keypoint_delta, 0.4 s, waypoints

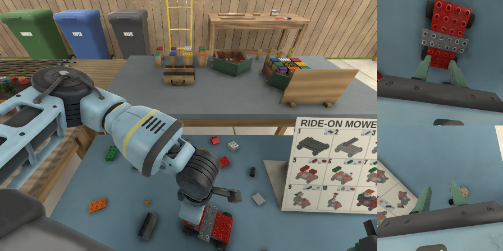R 345 435 46, 1 100 0, -37 0 -93, 41. L 20 495 171, 0 100 0, -37 0 -93, 41. Base. Head 20 43. Camera 1297, 0 68 73, 100 0 0

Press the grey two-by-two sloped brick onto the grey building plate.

R500500500 L501520500500499500500499500 B500500500
